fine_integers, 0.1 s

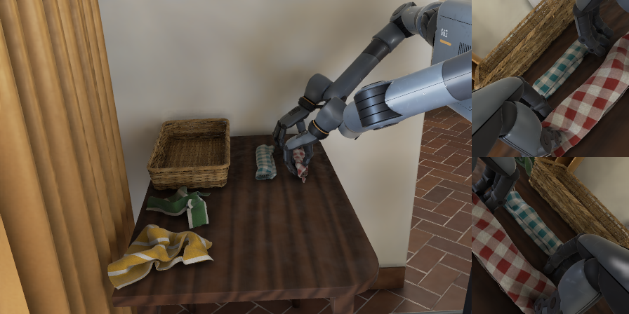R 442 -433 29, 1 -1 -100, 98 21 1, 38, tips 17 19 123, 26 73 124, 6 74 125, -15 74 121. L 443 -271 22, 1 -1 -100, -96 29 -1, 1, tips 16 -35 122, 24 -53 124, 6 -52 124, -13 -48 121. Base. Camera 646 1064 648, -1 -92 -40, -100 3 -4
44211,-43335,2885,19596,24357,-27,3812,1705,1891,12324,2594,7332,12441,560,7374,12464,-1498,7373,12074,44332,-27081,2190,-18723,25186,-178,113,1648,-3476,12230,2403,-5305,12400,560,-5173,12433,-1264,-4784,12089,0,0,0

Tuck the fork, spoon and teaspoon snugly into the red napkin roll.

44228,-43275,2934,19595,24360,-27,3737,1698,1938,12322,2582,7300,12476,560,7340,12457,-1549,7376,12071,44337,-27089,2149,-18721,25181,-186,0,1720,-3635,12248,2413,-5117,12334,560,-5087,12345,-1272,-4776,12090,-3,0,3
